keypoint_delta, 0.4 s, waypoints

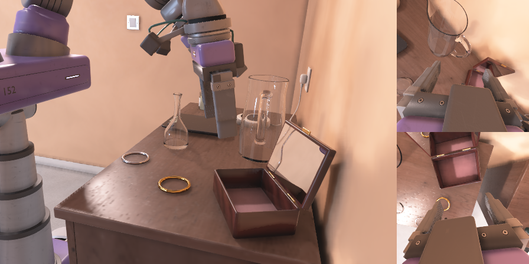R 42 140 480, 19 98 3, 16 0 -99, 94. L 72 92 689, 67 74 1, 31 -27 -91, 94. Camera 324, 2 32 95, 100 -6 0

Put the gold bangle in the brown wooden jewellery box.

R460559574485502498484502497 L480466611475533509491492522
